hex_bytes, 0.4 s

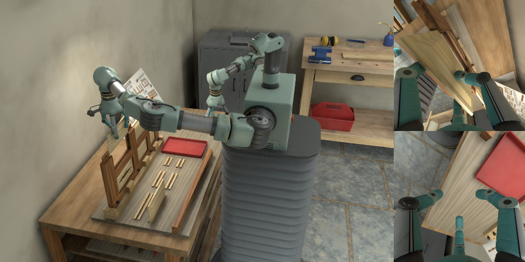R 73 1036 1757, 0 100 0, -97 0 26, 72, tips 0 -44 147, 38 22 146, -38 22 147. L -364 827 1336, 0 100 0, -97 0 26, 57, tips 0 -3 140, 43 -31 147, -44 -31 147. Base. Camera 2012, -1 53 85, 100 3 0

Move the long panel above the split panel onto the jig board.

7FC8018028008008007F980080080080080080080080080077151C708800800800988800800800800800800800800800800800800
